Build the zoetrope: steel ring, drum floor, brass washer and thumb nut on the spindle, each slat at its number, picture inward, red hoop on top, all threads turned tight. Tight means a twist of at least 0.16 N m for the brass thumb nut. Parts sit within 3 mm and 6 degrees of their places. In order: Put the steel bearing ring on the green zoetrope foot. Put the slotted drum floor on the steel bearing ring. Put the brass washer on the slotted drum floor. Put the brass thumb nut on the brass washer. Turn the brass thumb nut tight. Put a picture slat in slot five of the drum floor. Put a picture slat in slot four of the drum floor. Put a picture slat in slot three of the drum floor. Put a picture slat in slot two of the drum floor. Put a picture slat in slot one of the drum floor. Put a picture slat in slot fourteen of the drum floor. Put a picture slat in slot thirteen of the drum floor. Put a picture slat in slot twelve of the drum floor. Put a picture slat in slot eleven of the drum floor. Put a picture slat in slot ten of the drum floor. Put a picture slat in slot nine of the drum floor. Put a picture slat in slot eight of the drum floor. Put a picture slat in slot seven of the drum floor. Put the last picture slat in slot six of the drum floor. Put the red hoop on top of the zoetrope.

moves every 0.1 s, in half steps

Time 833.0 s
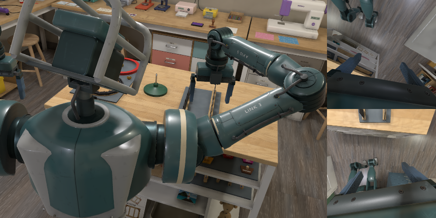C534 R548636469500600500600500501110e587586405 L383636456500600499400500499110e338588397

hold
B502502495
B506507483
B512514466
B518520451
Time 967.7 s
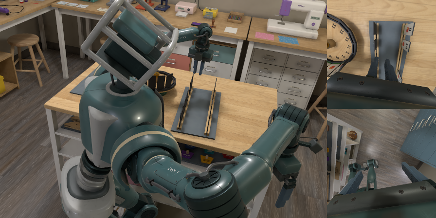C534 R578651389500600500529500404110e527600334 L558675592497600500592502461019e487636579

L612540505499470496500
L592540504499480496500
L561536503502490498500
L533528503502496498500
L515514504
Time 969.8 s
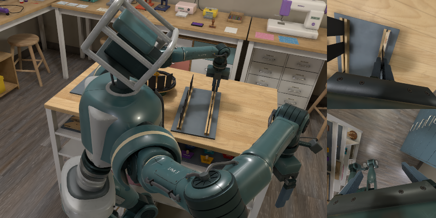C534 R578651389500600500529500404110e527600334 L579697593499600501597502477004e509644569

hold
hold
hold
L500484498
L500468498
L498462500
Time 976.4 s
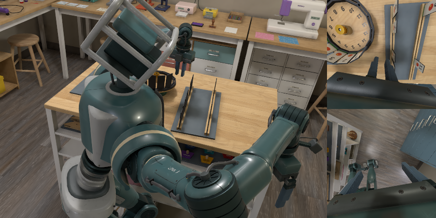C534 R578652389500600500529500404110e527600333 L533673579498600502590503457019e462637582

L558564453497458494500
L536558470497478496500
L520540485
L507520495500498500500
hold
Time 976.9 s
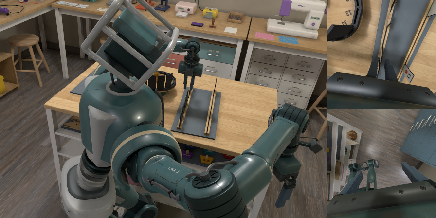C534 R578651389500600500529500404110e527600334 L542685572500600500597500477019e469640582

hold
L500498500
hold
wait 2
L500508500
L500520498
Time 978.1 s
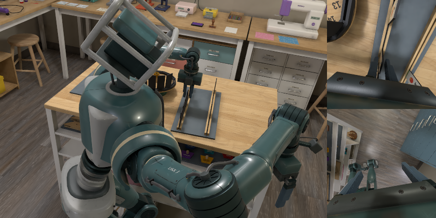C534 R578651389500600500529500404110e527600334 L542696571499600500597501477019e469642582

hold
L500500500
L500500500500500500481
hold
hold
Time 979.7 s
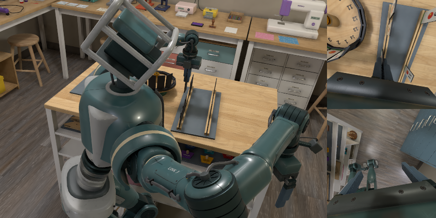C534 R578651389500600500529500404110e527600334 L540679580499600501595501468003e466639582

L472468579500518500500
L471500561500512500500
L472522541
L469532525502502500500
L474524512
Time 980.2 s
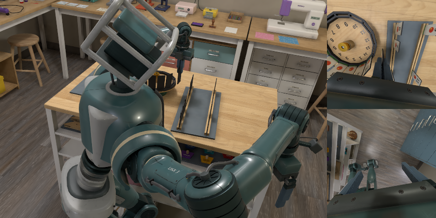C534 R578651389500600500529500404110e527600334 L532677597500600500590500457003e460639581

L483512507
L492506503
hold
hold
hold
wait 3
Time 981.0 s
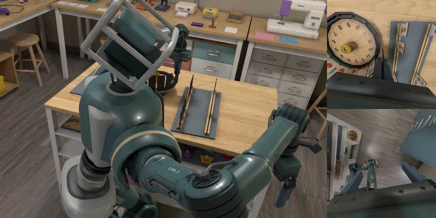C534 R578651389500600500529500404110e527600334 L529679598500600500590500457003e458639581

L492502503502500502500
L485504506503500504500
L483508507503500504500
L485510506
L490512503502500502500
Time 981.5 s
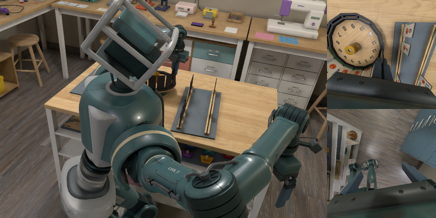C534 R578651389500600500529500404110e527600334 L526680599498600502590503457003e455639581

L496514499
L498512498
L500510498
hold
hold
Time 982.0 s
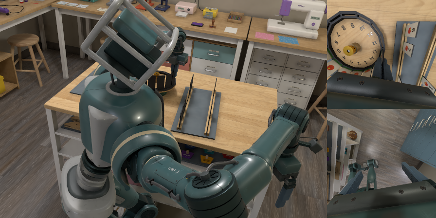C534 R578651389500600500529500404110e527600334 L526683599497600503590504457003e455639581

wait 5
L502504500
L502506498
L497506490500512500500
L491504479500526500500
L481504469500542502500
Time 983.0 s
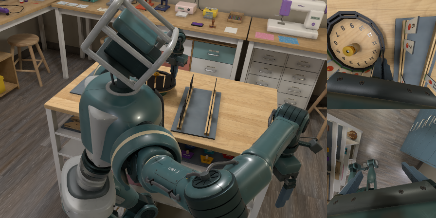C534 R578651389500600500529500404110e527600334 L525684597497600504586504449003e453639581

L474504463503550504500
L475504469502546502500
L479504479500534502500
L488504488498520502500
hold
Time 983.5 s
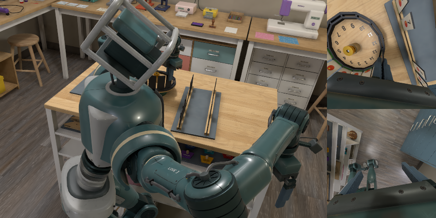C534 R578651389500600500529500404110e527600334 L519684591497600507564507423003e447639579

hold
hold
L500502498500500500511
hold
L500502500
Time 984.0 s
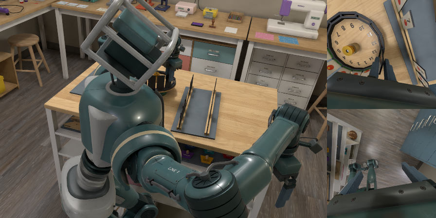C534 R578651389500600500529500404110e527600334 L519684590497600507563507422014e447639579

hold
L498494502500500500508
L500482500
L502464498500498500500
L503444493500496498500
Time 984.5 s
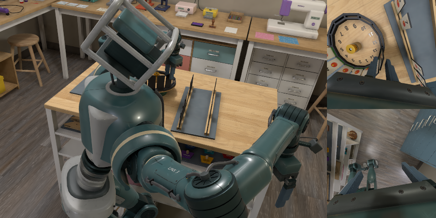C534 R578651389500600500529500404110e527600334 L519678590497600506563507423022e447639579

L507440479498490498500
L515450451498478498500
L528472421496464499497
L537500397496452499500
Re500500500 L541524384495446497500e546496507
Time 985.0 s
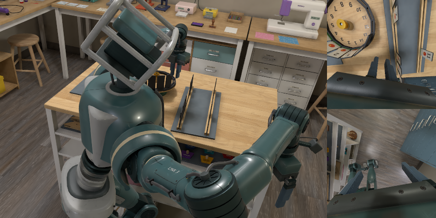C534 R578651389500600500529500404110e527600334 L525670574497600504581504441019e455638581

L544538378495444495500e551494504
L541544386495452497500
L535548401495464497500
L527544423495476497500
L517532453
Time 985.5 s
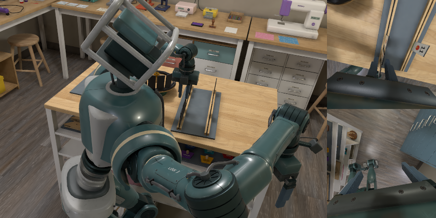C534 R578651389500600500529500404110e527600334 L535682545500600500597500476019e470639582

L509520476
L503510491
L500502498500498500500
L500500500
hold
hold
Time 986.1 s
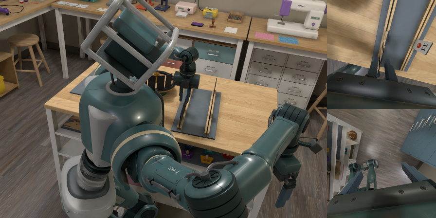C534 R578651389500600500529500404110e527600334 L536684543500600500597500477019e472639581

hold
L502508502
L502520502500500502500
L502538502
L502550500502500502500
L500546500
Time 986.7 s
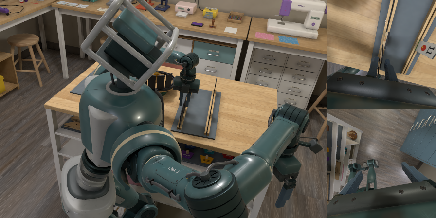C534 R578651389500600500529500404110e527600334 L536692543499600501597501478019e472641581

L500536500500500500500
L500520500
L500506500
hold
L500500500500500500481
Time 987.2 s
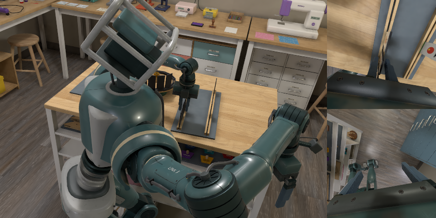C534 R578651389500600500529500404110e527600334 L536697543499600501597501478019e472643581

hold
hold
hold
hold
hold
L500484500
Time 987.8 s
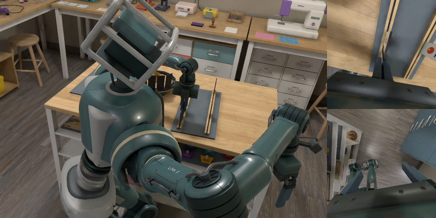C534 R578651389500600500529500404110e527600334 L536697543499600501597502478003e472643581

L500468500
L500462500
L500458502
L501434504
L500412510
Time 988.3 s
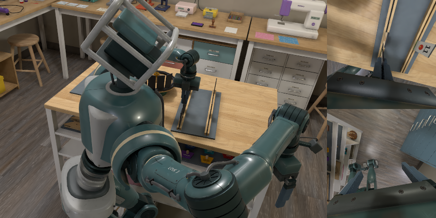C534 R578651389500600500529500404110e527600334 L536684544499600501597501478003e473640581

L499410531500504500500
L500424555500508500500
L501452585500512500500
L500478607500516500500
L498494622500518498500
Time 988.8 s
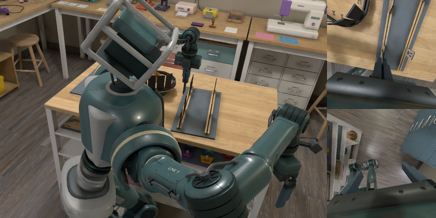C534 R578651389500600500529500404110e527600334 L536668561499600500595501469003e469637582

L499500628500518498500e471496498
L501508623502514498500
L501516609502510500500
L493530586502508500500
L485540563
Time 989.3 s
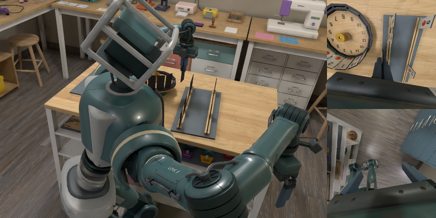C534 R578651389500600500529500404110e527600333 L536671591500600499591500458003e464637582

L478540540
L473534524
L477522512
L485512506
L492504503
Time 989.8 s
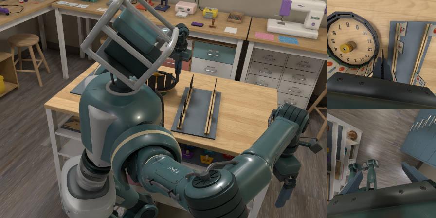C534 R578651389500600500529500404110e527600333 L530678598500600500590500457003e458639581

L498502500
hold
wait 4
L493502505502500502500
L485504508
L481508509505502503500
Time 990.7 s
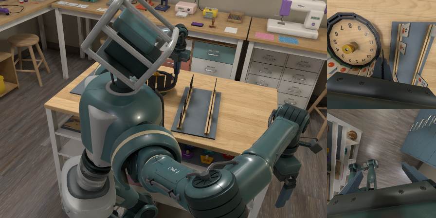C534 R578651389500600500529500404110e527600334 L529679598499600501590501457003e457639581

L483510507
L490512502502500502500
L496514499
L498512498
L500510500
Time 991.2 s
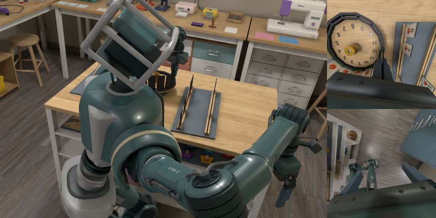C534 R578651389500600500529500404110e527600334 L526682599498600503590503457003e454639581

hold
hold
hold
L500504500
L500508498500502500500
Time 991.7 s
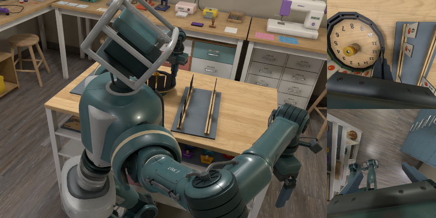C534 R578651389500600500529500404110e527600334 L526683599498600503590503457003e454639581

L495506491500512500500
L489502479500526502500
L481500470503540504500
L474500465503550504500
L475500471502546502500
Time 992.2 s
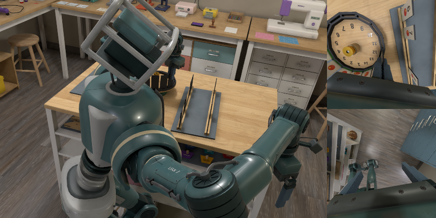C534 R578651389500600500529500404110e527600333 L521684593497600505571506430003e450639580

L481502479502534502500
L488502490500518502500
hold
hold
hold
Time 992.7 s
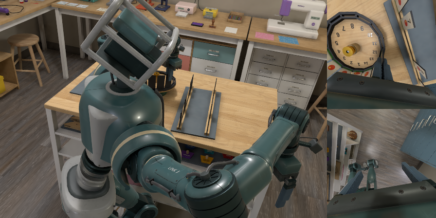C534 R578651389500600500529500404110e527600334 L519684591497600506563506422003e446639579

L500500500500500500511
hold
hold
hold
L502494500502498500508
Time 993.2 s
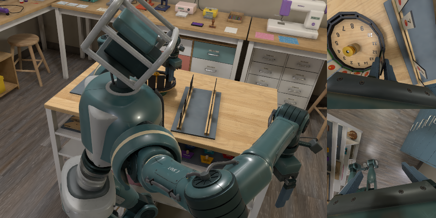C534 R578651389500600500529500404110e527600334 L519684591497600506563506422018e446639579

L500482500
L502462498
L504444497
L518440487498492500500
L538450468498482500500
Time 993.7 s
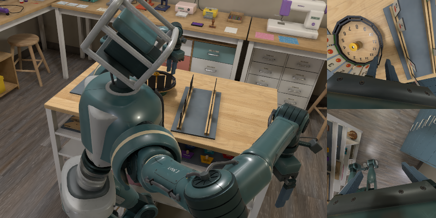C534 R578651389500600500529500404110e527600333 L522672588497600506566506426022e450638580

L563470448496472499497
L585494432496462499500e584494507
L597514422496456499500e596494504
L601526420497456496500e599500497
L603532419497456496500e598506491
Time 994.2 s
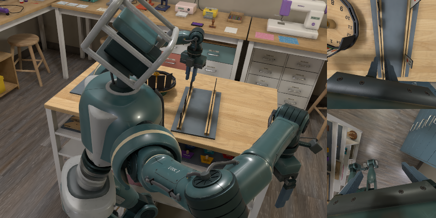C534 R578652389500600500529500404110e527600333 L546673569498600502589503454019e473637581

L603534419495458497500e602504482
L596536425497464496500
L585538432499474496500
L563534450499484496500
L540526470
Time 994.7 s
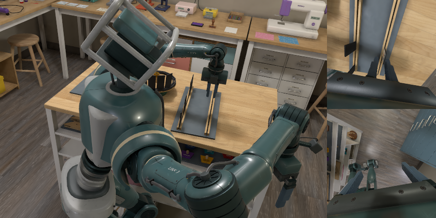C534 R578651389500600500529500404110e527600334 L568683551500600500598500478019e497640575

L518516487
hold
L502502500
L500500500
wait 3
L500508500500500502500
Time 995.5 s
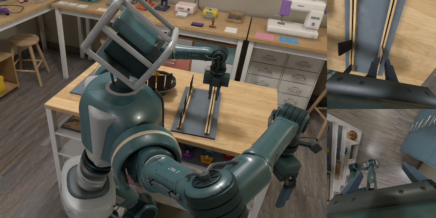C534 R578651389500600500529500404110e527600334 L569684550500600500597500478019e499641574

L502520498
L502538498500502502500
L502552500
L500550500
L500538500
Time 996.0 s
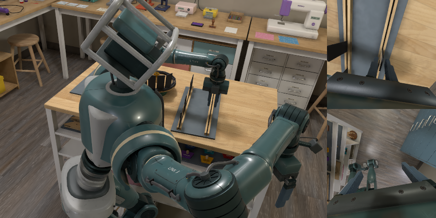C534 R578651389500600500529500404110e527600334 L570694550499600501597501477019e499644574

L500520500
hold
hold
L500500500500500500481
hold
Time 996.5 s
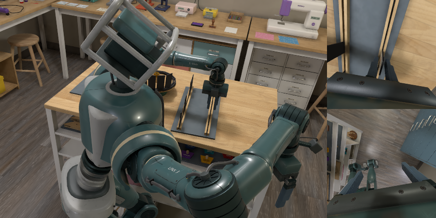C534 R578651389500600500529500404110e527600334 L570697550499600501597501477016e499645574

hold
hold
hold
hold
L500484500
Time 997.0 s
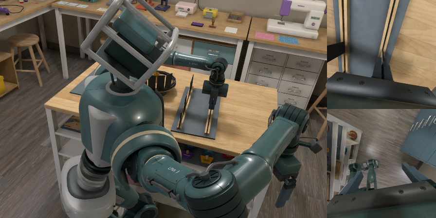C534 R578651389500600500529500404110e527600334 L570697550499600501597501477003e499645574

L500468500
L498464502
L491464509
L478454530500504500500
L461444550500510500500
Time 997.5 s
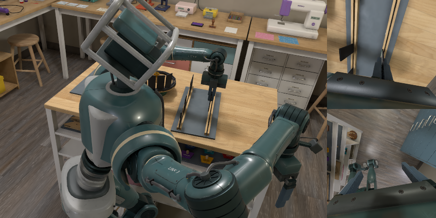C534 R578651389500600500529500404110e527600334 L566685555499600501597501475003e497642575

L443442576500512500500
L431450591500514500500
L424454601500516500500
L422456601500516500500
L426464596500514500500
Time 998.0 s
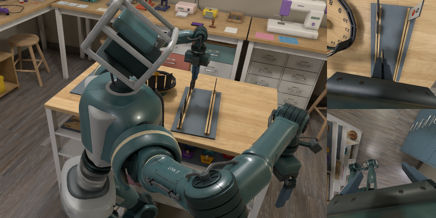C534 R578651389500600500529500404110e527600334 L547672580500600500592500462003e477638581

L429478592500510500500
L437504578500506500500
L448526559500504500500
L457536539
L465534522
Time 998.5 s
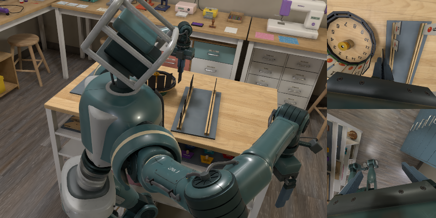C534 R578651389500600500529500404110e527600333 L532676597500600500590500457003e462639582

L476524512
L485512508
L492506503
hold
hold
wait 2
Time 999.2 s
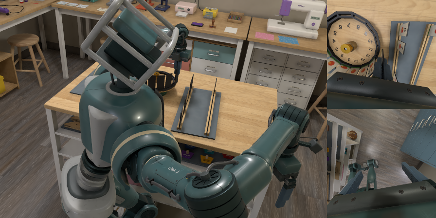C534 R578651389500600500529500404110e527600334 L529679598500600500591500458003e458639581

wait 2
L492500503502500502500
L485502506504502501500
L481506507
L483510507502500502500
L490512503
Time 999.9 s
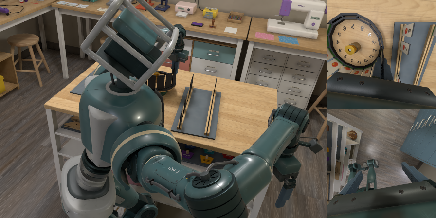C534 R578651389500600500529500404110e527600334 L526680599499600502590502457003e455639581

L496514499
L498512498
L500510500
hold
hold
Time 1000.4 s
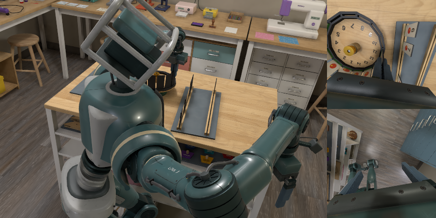C534 R578651389500600500529500404110e527600334 L525683599499600502590502457003e454639581

hold
L500504500
L500508498500502500500
L495506491500512502500
L489502479502526502500
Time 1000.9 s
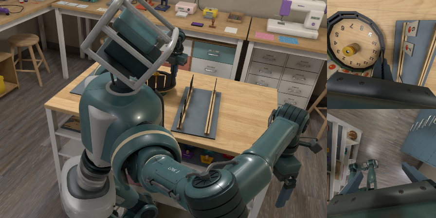C534 R578651389500600500529500404110e527600334 L525684598498600502588503453003e453639581

L481500470502540502500
L474500465503550504500
L475500471503544504500
L481500479502534502500
L490500489500518502500
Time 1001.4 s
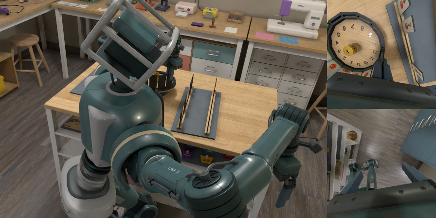C534 R578651389500600500529500404110e527600334 L520684591498600506567506426003e447639579

hold
L500500500
hold
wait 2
L500500500500500500511
hold
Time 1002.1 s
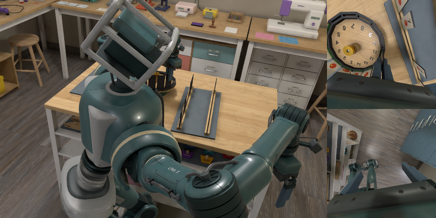C534 R578651389500600500529500404110e527600334 L519684590497600506563506423009e446639579

hold
hold
L500494500500500500508
L500484500
L500466498
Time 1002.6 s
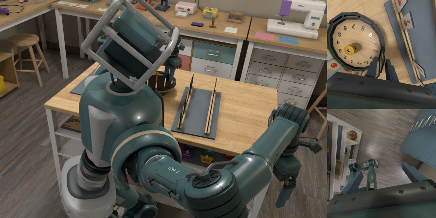C534 R578651389500600500529500404110e527600334 L519683590497600506563506423022e446638579

L501446496500498500500
L505440479500492500500
L511450452498484498500
L516470423498472498497
L522496395496462499500
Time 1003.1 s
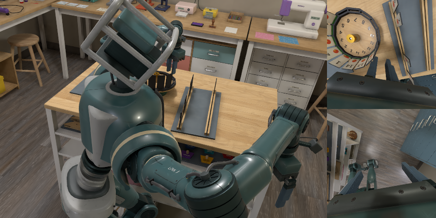C534 R578651389500600500529500404110e527600334 L521669581498600505572505431022e451638580

L528516378496458499500
Re500500500 L527528374496454499500e543496505
L529532374495454497500
L529534374495458497500
L526540381495466497500
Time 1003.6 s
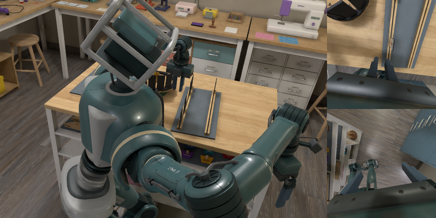C534 R578651389500600500529499404110e527600334 L528676547499600502593502465019e465638582

L523540397496474499500
L516538423496484499500
L511530452
L507520477
L503508493500500500500
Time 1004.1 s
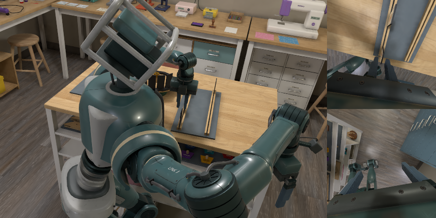C534 R578651389500600500529500404110e527600334 L532685529500600500597500477019e479640581

hold
hold
L500500500
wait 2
L500508500
L502520500500500502500
L502536500
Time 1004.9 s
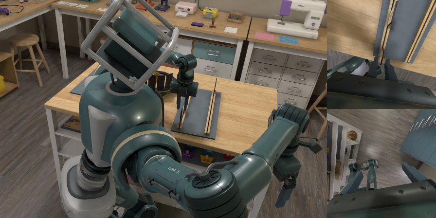C534 R578651389500600500529500404110e527600334 L532687529499600500597501477019e479641581

L502546500
L502544500
L500534500
L500518500
L500506500
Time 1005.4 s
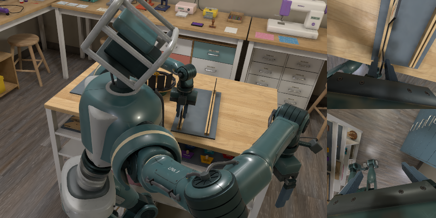C534 R578651389500600500529500404110e527600334 L533696529499600500597501477019e479644580

hold
L500500500500500500481
hold
hold
hold
